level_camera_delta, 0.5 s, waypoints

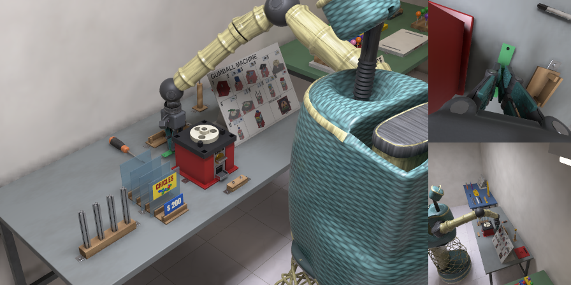R -152 1152 1730, 0 100 0, -72 0 70, 7. Base. Camera 1191, 0 55 83, 100 0 0

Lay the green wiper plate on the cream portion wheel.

R506335493500500500493
